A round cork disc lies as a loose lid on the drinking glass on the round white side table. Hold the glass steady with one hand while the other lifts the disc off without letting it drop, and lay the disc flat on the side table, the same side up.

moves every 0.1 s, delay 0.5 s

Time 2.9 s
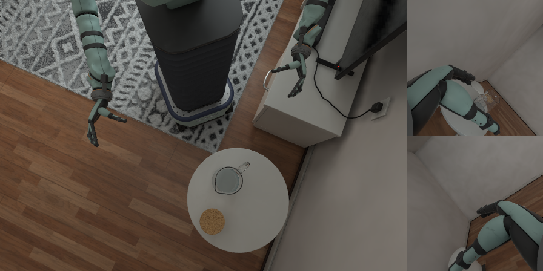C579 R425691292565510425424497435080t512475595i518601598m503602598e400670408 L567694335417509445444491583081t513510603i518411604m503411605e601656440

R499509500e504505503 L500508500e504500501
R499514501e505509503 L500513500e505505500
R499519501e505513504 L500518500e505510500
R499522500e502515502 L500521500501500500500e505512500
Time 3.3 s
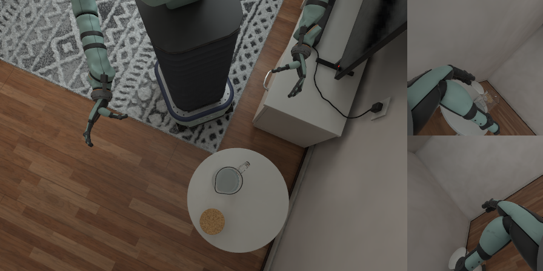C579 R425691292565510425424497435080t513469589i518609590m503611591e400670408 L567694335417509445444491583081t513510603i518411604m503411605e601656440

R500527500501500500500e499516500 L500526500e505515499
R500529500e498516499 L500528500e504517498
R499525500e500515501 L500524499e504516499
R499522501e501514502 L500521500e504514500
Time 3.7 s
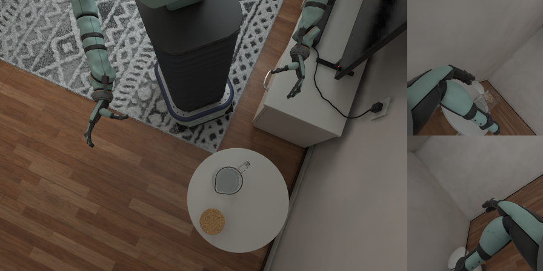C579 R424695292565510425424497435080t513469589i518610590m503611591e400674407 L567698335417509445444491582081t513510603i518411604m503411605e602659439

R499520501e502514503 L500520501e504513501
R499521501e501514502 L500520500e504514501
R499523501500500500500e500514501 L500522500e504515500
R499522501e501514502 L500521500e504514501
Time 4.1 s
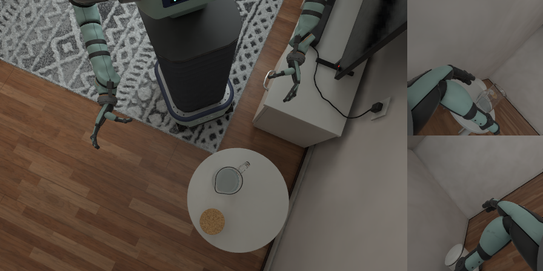C579 R425706291565511425424497435080t513469589i518610590m503611591e398681405 L567709335417510445444491582081t513510603i518411604m503411605e603668437

R499521501e501513501 L500521500500500501500e504514501
R499520501e500513501 L500521501e504514501
R499521501e500513500 L500520501e504514501
R499521500e500513500 L499519500e504514501
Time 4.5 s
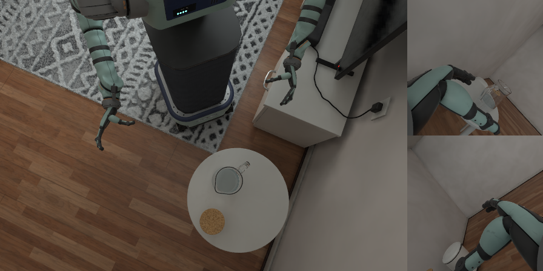C579 R425715292565511425424497435080t513469589i518610590m503611591e397688404 L567718335417510445444491582081t513510603i518411604m503411605e604676436

R500521500e500512500 L499520500e504513500
R500520501e500511500 L500519501e504512500
R499519501e499510501 L500519501e504512501
R499520501e499511500 L500520500e504514500
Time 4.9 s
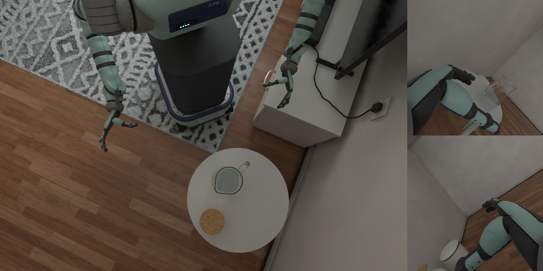C579 R424724292565511425424497434080t513469589i518610590m503611591e397694403 L567727335417510445444490582081t513510603i518411604m503411605e606685436

R499522501e499511499 L500522500e505514499
R499521501e499510499 L500521500e505513499
R499520501e499509498 L500519501e505512499
R499518501e499508498 L499517501499500500500e505511499
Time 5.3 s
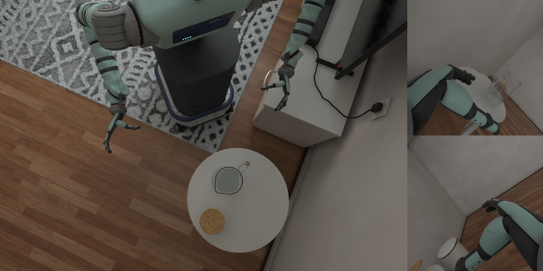C579 R425732292565511425424497435080t513469589i518610590m503611591e396700401 L567735335417510445444490582081t513510603i518411604m503411605e607692435

R500514500499500499500e499506499 L499513500e505509500
R500508500 L500508500499500499500e504503500
R499503501498500500500 L500503500e503497500
L500500501499500500500
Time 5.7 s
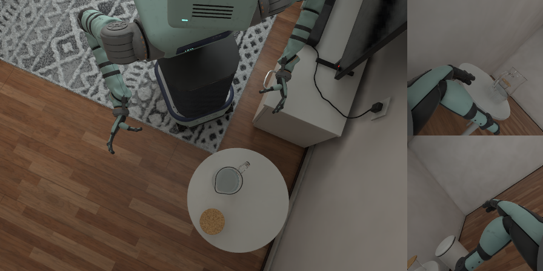C579 R424741292565511425425497434080t513469589i518610590m503611591e395706400 L567744335417510445444490582081t513510603i518411604m503411605e609700433

hold
hold
R500503500
hold
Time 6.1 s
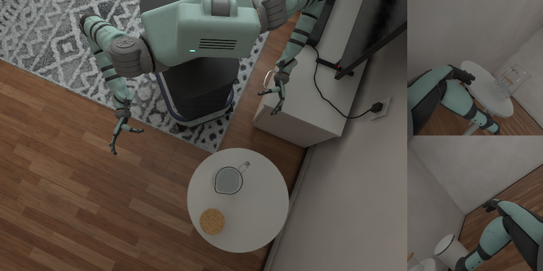C579 R425746291565511425424498435080t513469589i518610590m503611591e395709399 L567749335417510445444491583081t513510603i518411604m503411605e610704433

R499502501 Le508491495
L499502501e518484484
Le521482478
L500502500e521481475
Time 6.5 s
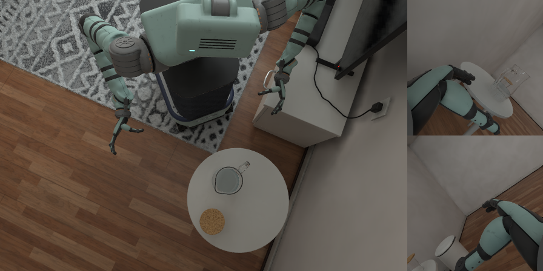C579 R425745292565509425425496435080t513469589i518610590m503611591e394709398 L567748335417510445444492583081t513510603i518411604m503411605e610703433

Le520482472
Le519481471
Le516483472
Le514483473
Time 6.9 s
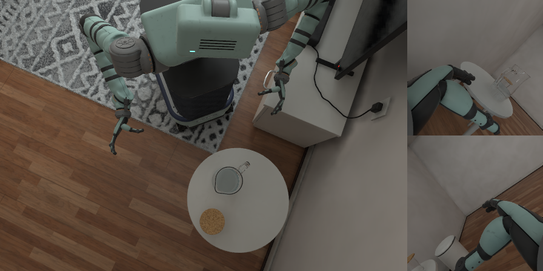C579 R425745292565510425424496435080t513469589i518610590m503611591e394709398 L567748335417510445444491583081t513510603i518411604m503411605e616700427

R500502499t500503503i500496503m500496503 L498501499499500499500t500497501i500503501m500504500e511488476
R505503493501498500500t500509508i500491508m500490508 L492501495498499496500t500491501i500509501m500509500e505497488
R510504486501495501500i500497503m500497502 L484501491496498492500t500488501i500511501m500512500
R514505478501493502500t500506504i500497502m500498500 L476500486494497488500t500488500i500512500m500512500
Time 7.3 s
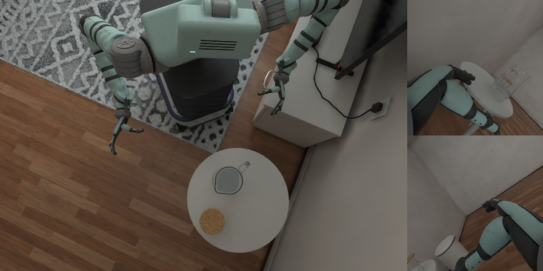C579 R425745291565510425424496435080t513469589i518610590m503611591e394709398 L567748335417510445444491582081t513510603i518411604m503411605e623695415

R518506472502493502500t500498498i500497502m500497502 L470499482493496485500t500489500i500510500m500512500
R520506471502492502500t500499499i500495504 L468500480493496483500t500489500i500511500m500512500
R520506471502492503500t501500500 L468500481493496483500t500487500i500511500m500512500
R519506471502492503500t500502502i500497502m500497503 L469499481493496484500t500488500i500511500m500511500
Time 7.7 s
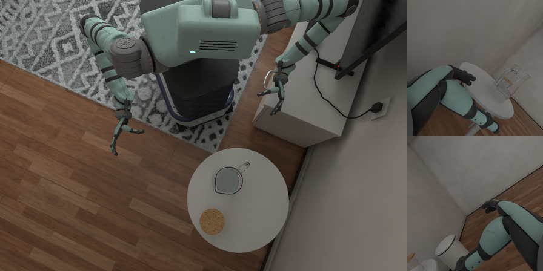C579 R426746289567510426426497433080t512474594i518605594m503605596e394712396 L564748333418512443443496582075t513505605i518417606m503416605e624697410

R519506472502491502500t500503502 L469499481492495484500t500495500i500502500m500502500
R519507472502491502500t500504502i500497501m500499500 L468500481492495483500t500502500i500502500m500501500e470540493
R519508472502492503500t500510505i500491504m500495501e529531473 L468501481493496483500t500498500i500503500m500502500
R519508472502492503500t500501501i500501500m500499500e517524468 L468501481493496483500t500492498i500508498m500504499
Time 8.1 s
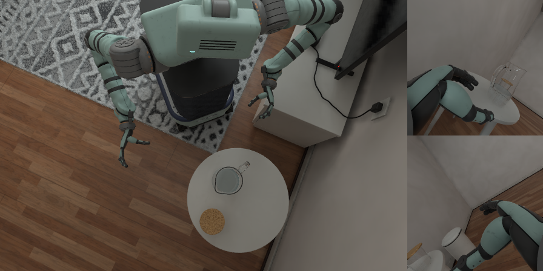C579 R435747276575514435435496424080t513475595i518601597m503602598e398725387 L551748325426524437440518578047t513491605i518431606m503431605e616715413

R519506471502492503500t500503501i500498501m500498501e512520464 L468500481492496484500t500499500i500502500m500501500
R519506470502492503500t500496498i500504498m500502500e509517462 L468501481492496484500t500497500i500502500m500501500
R520506470502492503500 L468501481493496483500t501490498i500507499m500504499
R521505471502492502500t500497499 L469501481493496483500t500500501i500499500m500501500
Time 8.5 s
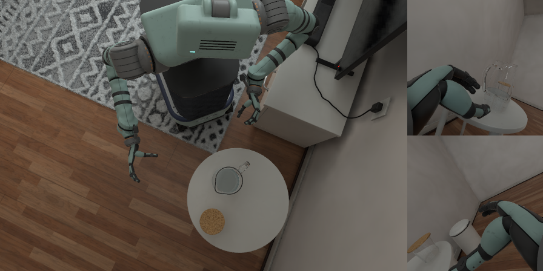C579 R445749263582519446446496416080t513479597i518598599m503600599e409740376 L537748315438533428442542569035t513485605i518437606m503437605e602734410

R521505471502492502500 L469501481492496484500t500502500
R521506471502491503500 L469502480492496484500e467514475
R522506471502491503500 L470503478493495484500e476510465
R523506472501492503500 L472504476493496484500e478507463
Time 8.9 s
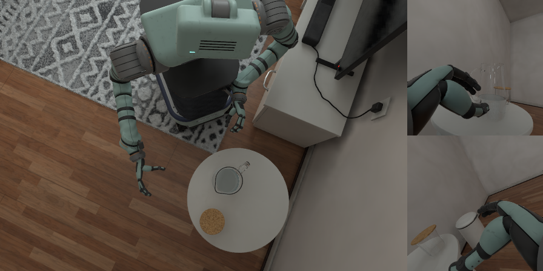C579 R454752250587524457457497410080t513482599i518597600m503598600e411747359 L523748306452538421451563560027t513480604i518442605m504440605e584747404

R524507473501492503500 L474505475493496484500e475505468
R525507474502492503500 L476505473493496483500
R526507476502492503500 L478506471493496483500
R528509479501494502500 L482508470493496484500
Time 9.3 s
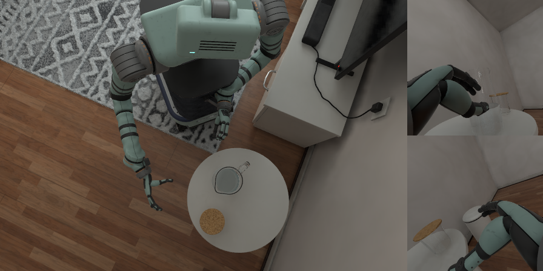C579 R463753238591527469468498405080t513480598i518598599m503599600e411748345 L511747298466538414463579549026t513480604i518441605m503441605e572753397

R528510483501496502500 L487508470494496486500
R523508489 L492508474496497490500
R516506495e515502491 L496507481498499495500
R508504499e509502496 L499504490
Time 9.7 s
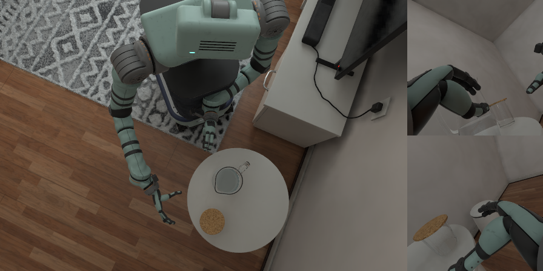C579 R475756225593532483482500402080t513480598i518598599m503599600e414746322 L498749284484533407485592536027t513480604i518440605m503441605e559755378

Re503500498
hold
hold
R500501500
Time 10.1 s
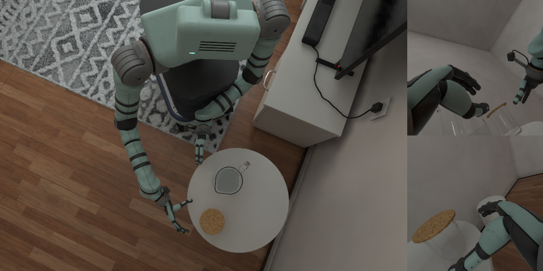C579 R486760218593534488487501401080t513480598i518598599m503599600e422746315 L493752272494527404500596527027t513480604i518440605m503441605e552753367

hold
R500501500 L500502501
L500503501
hold
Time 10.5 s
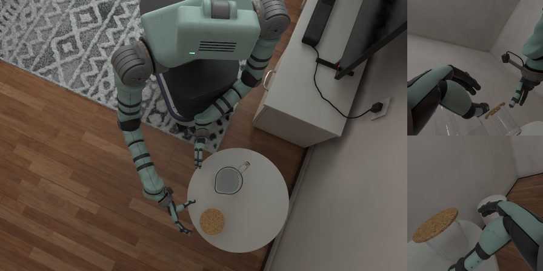C579 R488760218593534488487501401080t513480598i518598599m503599600e422747315 L493752270494527404501596527027t513480604i518440605m503441605e552753366

hold
R510505499t500501501m500498501
R520509496t500505503i500496503m500494503
R528511494
R532512494i500495503m500495503
R528511495t500504502i500493504m500496503
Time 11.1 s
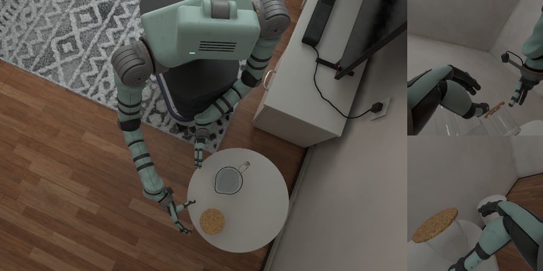C579 R488761218593534488487501401080t513480598i518598599m503599600e422747315 L493753270494527404501596527027t513480604i518440605m503441605e552753366

R522509496t500507503i500493503m500496502
R516507497t500507503m500495502
R510504498t500506502i500496501m500494500
R505503499t500504501i500498501m500495500
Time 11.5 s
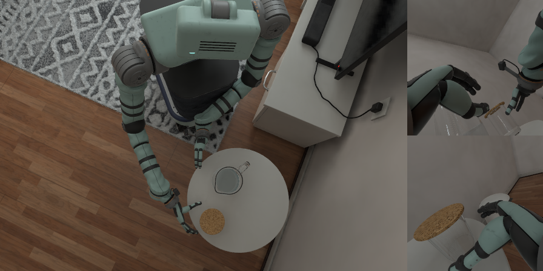C579 R497764216593534488487501401080t513484601i518595601m503594602e431747311 L493753270494527404501596527027t513480604i518440605m503441605e552753366

R502502500t500503501i500496501m500495500
Ri500493500m500494500
Rt500506500i500494500m500494500
Rt500501500i500502500m500495500
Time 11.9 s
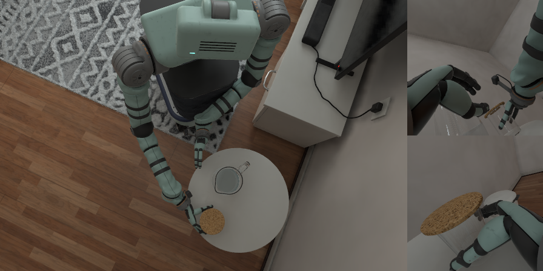C579 R506767214593534488487501401080t513490603i518588604m503589605e437747308 L493753270494527404501596527027t513480604i518440605m503441605e552753366

Rm500495500
Rt500502500i500494500m500499500
Rt500509502i500489501m500497501
Rt500515502i500488500m500496500
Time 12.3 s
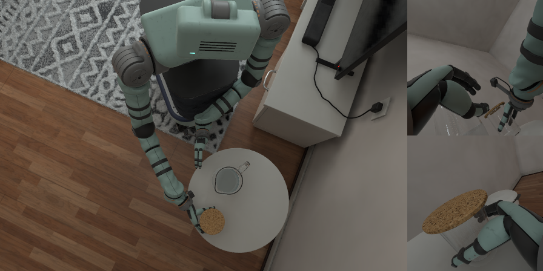C579 R507767214593534488487501401076t513493604i517582605m503582605e437747308 L493753270494527404501596527027t513480604i518440605m503441605e552753366

Rt500515502m500494500
hold
Ri500492501
Rm500494500
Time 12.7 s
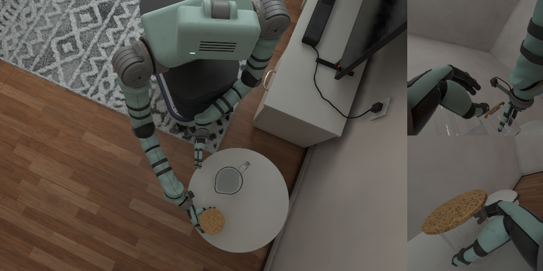C579 R507767214593534488487501401072t513495604i517581606m504579605e437747308 L493753270494527404501596527027t513480604i518440605m503441605e552753366

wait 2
R499497501 L500501499
R498492503500499500500 L500501496
R492488512499497500500 L501500494
R484487522499495500500 L501501493
R478491530500493499500 L500501491
R475497535500491499500t503513502 L500501488
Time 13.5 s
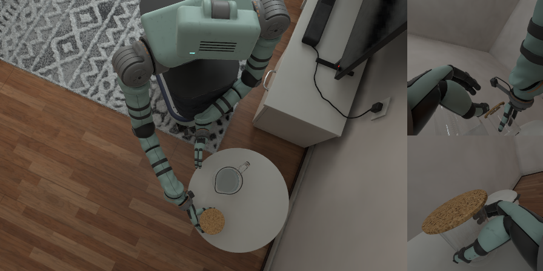C579 R507767214593534488487501401069t512498605i518579605m503579605e437747308 L493753270494527404501596527027t513480604i518440605m503441605e552753366

R477502532500492500500e470499518 L501502486
R482505526500493500500e479499515 L501501484
R488509518500495499500e487498509 L501500485
R492511511500497499500 L500501489
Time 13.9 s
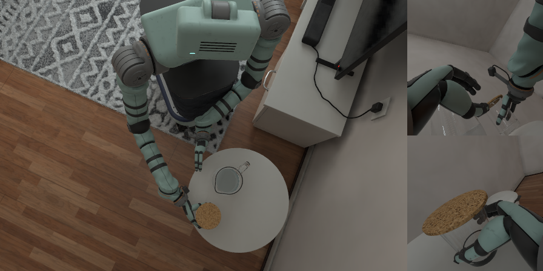C579 R502762221594534493492500400069t511498605i517579605m503579605e432748313 L493753267494527404501596527027t513480604i518440605m503441605e552752364

R496511506 L500502492
R499508503 L500501494
hold
R499502501
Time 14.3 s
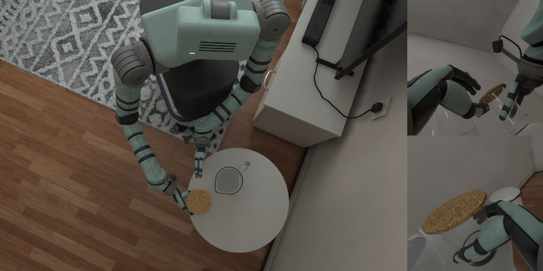C579 R493764235594534503503501400069t513498605i517579605m503579605e419748323 L494752259494527404501596527027t513480604i518440605m503441605e550750357

hold
hold
hold
hold
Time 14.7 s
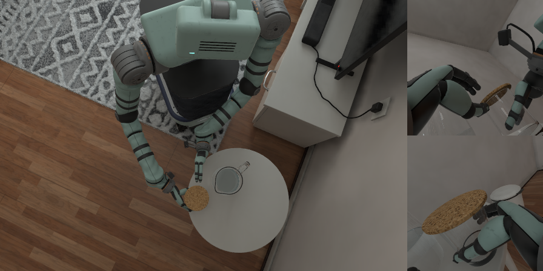C579 R492767237594534504504501400069t513498605i517579605m503579605e419749325 L494753256494527404501596527027t513480604i518440605m503441605e549749355

L500501493e501496490
L499501485e501492481
L499501484e501490479
L499501486e502490481
L499500490e502491485
L500501494e502494490
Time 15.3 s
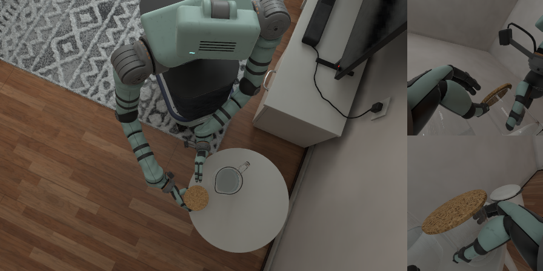C579 R491767237594534504504501400069t513498605i518579605m503579605e419749325 L494753256494527404501596527027t513481604i518440605m503441605e549748353

Le503497495
Rt500512501i500491501
hold
hold
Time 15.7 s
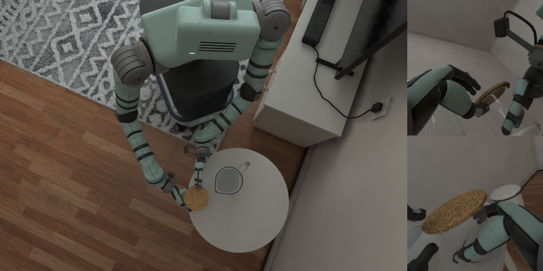C579 R491767237594534504504501400069t513498605i518579605m503579605e419749325 L493753249494527404501596527027t513481604i518440605m503441605e549744345

Lt500496500i500505500m500505500
hold
Lt500496500i500505500m500505500
Lt500496500i500505500m500505500
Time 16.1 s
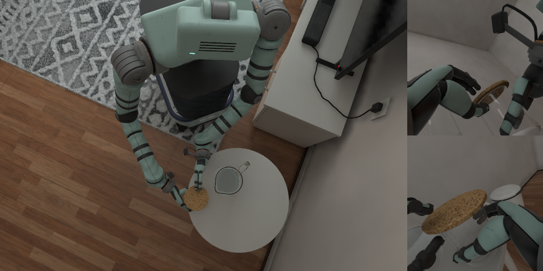C579 R491767237594534504504501400069t513498605i518579605m503579605e419749325 L493753248494527404501596527027t513481604i518440605m503441605e549743344

Li500505500m500505500
Lt500497500i500505500m500505500
Lt500497500i500505500m500505500
Lt500496500i500505500m500505500
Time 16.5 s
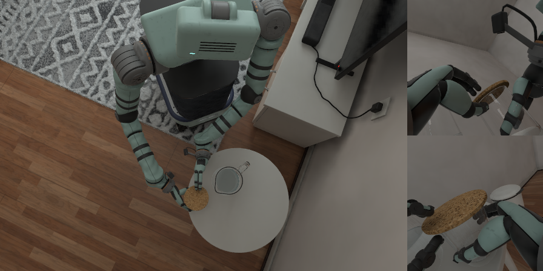C579 R491767237594534504504501400069t513498605i518579605m503579605e419749325 L493753248494527404501596527022t513478604i518444605m504444605e549743344

L500500500t500496500i500505500m500505500
Lt500495500i500506500m500501500
Lt500495500i500503500
Lt500494499i500500499
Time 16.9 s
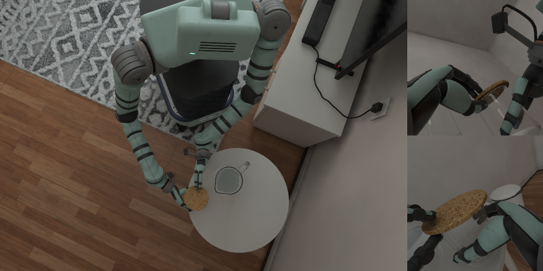C579 R491767237594534504504501400069t513498605i518579605m503579605e419749325 L493753248494527404501596527011t513474604i518450605m504450605e549743344

Lt500493500i500500499
Lt500494498i500506498m500502499
Lt501490497i499509497m500504499
Lt501487495i499512496m500505498
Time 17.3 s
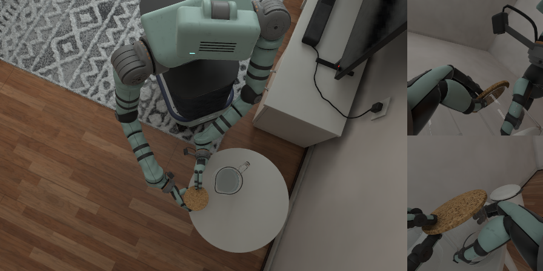C579 R491767237594534504504501400068t513498605i518579605m503579605e419749325 L493753248494527404501596527006t513472605i518454606m503453606e549743344

Li499510496
L500500500m500502498
L500496500500500499500m500502499
L500492501
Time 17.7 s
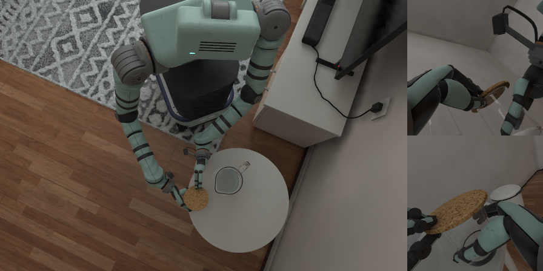C579 R491767237594534504504501400068t513498605i518579605m503579605e419749325 L493752249494527404501596527004t513471606i518455606m503454605e549743344

L501488503
L501487503
L501489503
L500493502
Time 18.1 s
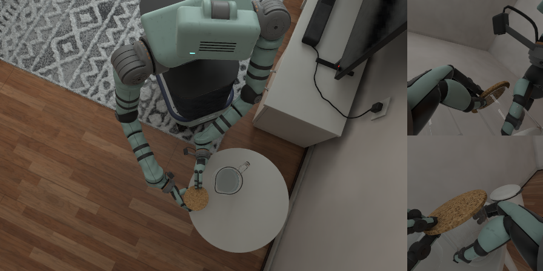C579 R491767237594534504504501400068t513498605i518579605m503579605e418749325 L493752249494527404501596527002t513471605i519456606m503455605e550744344

L500497501
hold
hold
L500500506
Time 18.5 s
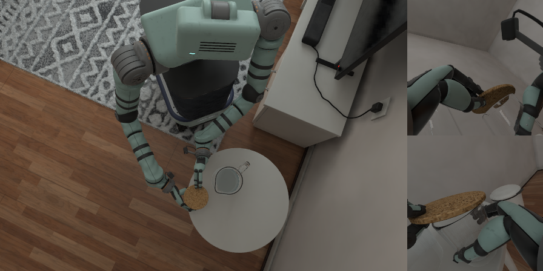C579 R491767237594534504504501400068t513498605i518579606m503579605e418749325 L493747249494528404502596528002t512470605i519457606m503454605e552745346

L499498513t503488496m501504498
L498496522
L498494531
L498492540e508512529
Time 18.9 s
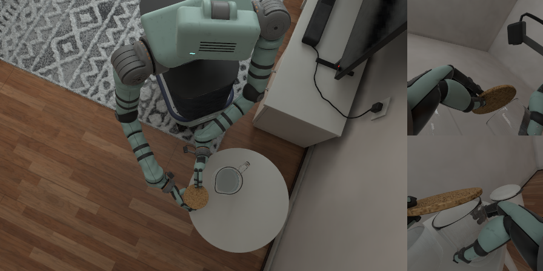C579 R491767237594534504504501400069t513498605i518579606m503579605e418749325 L493745250494528404502596528002t512470605i519457606m503454605e552745346

L497490547e508512533
L498490550e507511536
R500500500 L502491550
R501498500 L510492548
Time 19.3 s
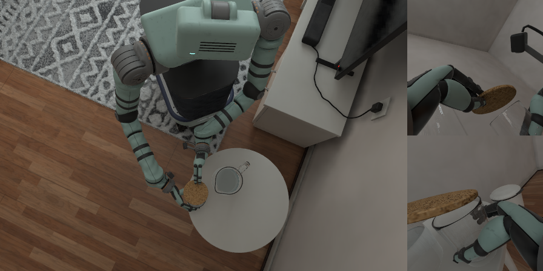C579 R491767237594534504504501400069t513498605i518579606m503579605e418749325 L493744257494528404502596528002t513470605i519457606m504454605e554749354

R501495499 L519494545e525502531
R503492495 L529498540500500500500e535498527
R507490490499502500500t503512502i499491501 L538501533501500500500
R512492483499504500500 L544503526502500500500
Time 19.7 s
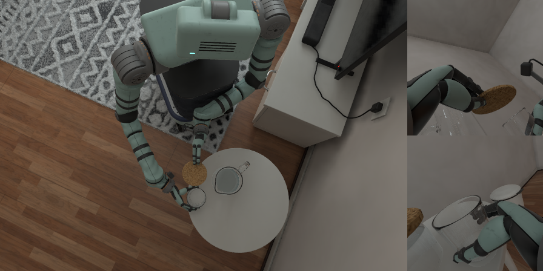C579 R491767237594534504504501400069t512498605i518579606m503579605e419749325 L492739278494528404502596528002t513470605i519457606m504454605e557754371

R516495478500505500500 L547504521503501500500
R518498475500506500500 L548506517503501500500
R518500474500507500500 L549506514503500500500e548474515
R517502477500506501500 L550507510504500500500e548470510
